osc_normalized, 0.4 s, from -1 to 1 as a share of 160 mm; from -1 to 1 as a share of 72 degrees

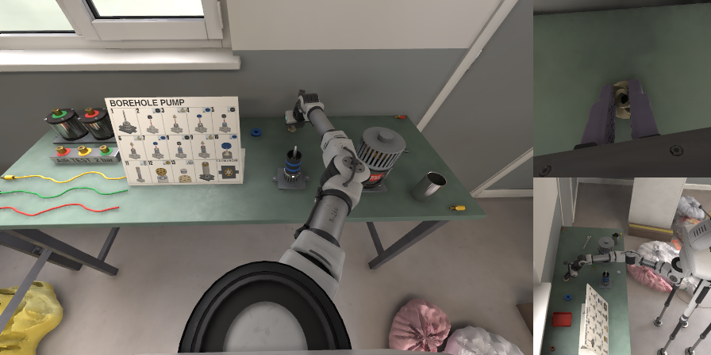R 1030 -135 27, 57 12 -81, 20 -98 0, 14. Base. Camera 246 -1 597, 63 -1 -77, -2 -100 0

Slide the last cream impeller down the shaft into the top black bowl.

[-0.183, -0.011, 0.254, 0.001, 0.000, -0.006, 1.00, 0.000, 0.000, 0.000]
